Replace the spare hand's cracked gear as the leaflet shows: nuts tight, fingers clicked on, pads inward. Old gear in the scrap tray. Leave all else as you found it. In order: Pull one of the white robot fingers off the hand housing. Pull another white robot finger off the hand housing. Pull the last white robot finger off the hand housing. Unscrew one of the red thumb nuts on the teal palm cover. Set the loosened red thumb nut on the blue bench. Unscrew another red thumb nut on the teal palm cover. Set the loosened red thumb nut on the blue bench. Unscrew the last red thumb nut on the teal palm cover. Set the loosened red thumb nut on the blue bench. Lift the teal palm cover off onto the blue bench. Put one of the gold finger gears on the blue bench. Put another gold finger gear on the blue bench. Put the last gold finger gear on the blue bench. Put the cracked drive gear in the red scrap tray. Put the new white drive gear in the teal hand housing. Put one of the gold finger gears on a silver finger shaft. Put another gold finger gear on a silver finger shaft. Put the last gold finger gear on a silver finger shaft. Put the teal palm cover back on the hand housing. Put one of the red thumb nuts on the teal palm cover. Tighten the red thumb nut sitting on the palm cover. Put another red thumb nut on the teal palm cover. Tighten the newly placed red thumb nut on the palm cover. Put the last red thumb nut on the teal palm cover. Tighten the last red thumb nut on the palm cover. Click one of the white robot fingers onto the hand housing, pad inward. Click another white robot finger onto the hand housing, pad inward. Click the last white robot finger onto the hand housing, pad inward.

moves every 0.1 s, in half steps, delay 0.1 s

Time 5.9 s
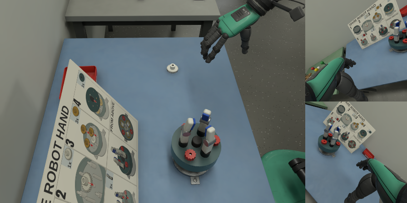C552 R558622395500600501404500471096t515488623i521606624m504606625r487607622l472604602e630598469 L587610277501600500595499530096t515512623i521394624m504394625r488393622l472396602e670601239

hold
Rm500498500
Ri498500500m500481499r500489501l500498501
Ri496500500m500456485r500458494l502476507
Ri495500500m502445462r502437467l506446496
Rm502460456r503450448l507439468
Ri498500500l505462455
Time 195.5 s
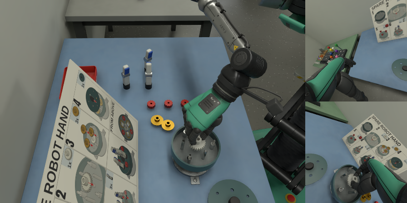C552 R535640336496600500416497446005t516533624i515561625m507545563r490543556l478542551e540589435 L589610271501600500575499567096t515512623i521394624m504394625r488393622l472396602e681600270

hold
R500504500499500502500
R502510501498500503500
R502518501
R502524501
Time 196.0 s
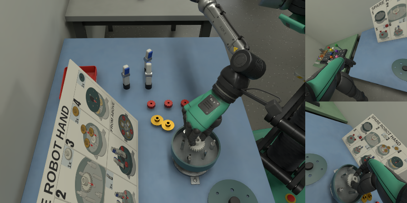C552 R535642337495600499416495446005t516533624i515561625m507545563r490543556l478542551e540589436 L589610271501600500575499567096t515512623i521394624m504394625r488393622l472396602e681600270

R500526500
R500524500
R500516500
hold
hold
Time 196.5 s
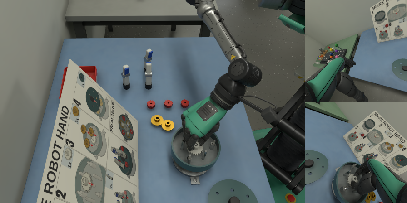C552 R535648337495600498416495446005t515533624i515561625m507545563r490543556l478542551e539592435 L589610271501600500575499567096t515512623i521394624m504394625r488393622l472396602e681600270

hold
Rt500504499i501495499
R500496500t500501500i500500501
R500484500t500499500i500501500
R500470500t500498500i500501499
R500460500t500497500i500502499
R500458504500498500500t500501500i500499500
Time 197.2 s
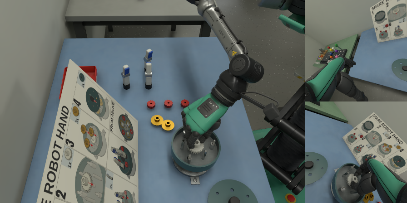C552 R535645337495600498416495446008t515531624i515563626m507545563r490543556l478542551e540591436 L589610271501600500575499567096t515512623i521394624m504394625r488393622l472396602e681600270

R488454521500494500500t500498500i500503500m500500502r500499502l500499501
R474456540501488498500t500498500m500498506r500497503l500500503e511482555
R459476566502482497500t500497500m500499504r500498506l500499504e522492585
R448502583502478497500m500498505r500499504l501497504e532510603
R446530587502476497500m500498504l501498505e539516600
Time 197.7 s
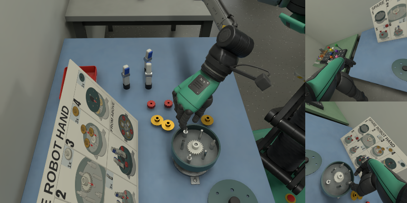C552 R528635347497600500422497438012t515528624i516566625m507544567r490540560l478541555e542588447 L589610271501600500575499566096t515512623i521394624m504394625r488393622l472396602e681600270

R450554577502480497500r500500502
R463574555501486498500m499500502r500500502
R478584533501490498500m499501502r500500502l500500502
R490570517r500500502
R496548507m500501502r500500502
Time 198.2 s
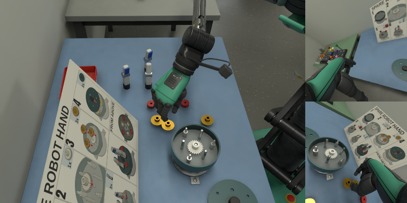C552 R518652363500600501432501427011t515528624i516566625m506542572r490540564l478539559e550593465 L589610271501600500575499567096t515512623i521394624m504394625r488393622l472396602e681600270

R499522502r500500502
R502506501
Rm500501501
hold
R500500500
R500508500
